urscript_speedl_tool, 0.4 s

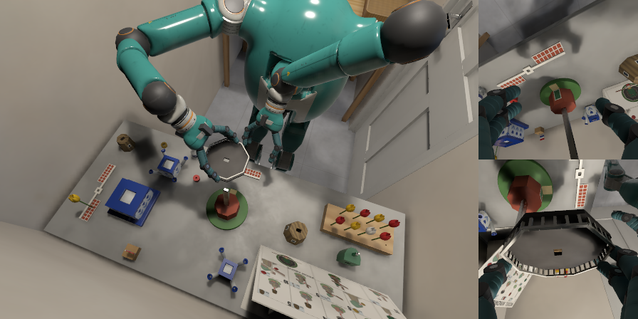R -23 580 306, 59 79 -18, 34 -4 94, 113, tips 0 -67 146, 12 67 146, -12 58 148. L 87 672 384, -23 87 -44, 68 -18 -71, 94, tips 0 56 145, 12 -55 147, -12 -55 147. Base. Camera 832, 3 89 46, 100 -3 0

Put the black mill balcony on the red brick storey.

speedl(in_tool([-0.035, -0.135, 0.038, -0.01, 0.04, 0.00]), a=5) # right
rq_move(56) # right
set_thumb([0.000, 0.000, 0.000]) # right
set_index([0.000, 0.000, 0.000]) # right
set_middle([0.000, 0.000, 0.000]) # right
speedl(in_tool([0.000, 0.000, 0.000, 0.00, 0.00, 0.00]), a=5) # left
rq_move(63) # left
set_thumb([0.000, 0.000, 0.000]) # left
set_index([0.000, 0.000, 0.000]) # left
set_middle([0.000, 0.000, 0.000]) # left
set_base([0.000, 0.000, 0.000])
